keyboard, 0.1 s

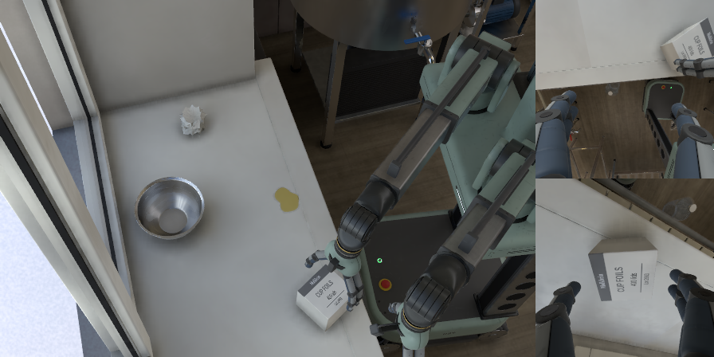R 156 1434 587, -15 98 -14, 70 0 -71, 123, tips 0 -71 146, 12 70 147, -12 70 147. L 277 1298 403, 0 100 0, -13 0 99, 126, tips 0 75 145, 12 -74 147, -12 -74 147. Camera 2535, 0 85 52, 100 0 0

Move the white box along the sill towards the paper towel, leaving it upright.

R> a2 f10 s1 x2
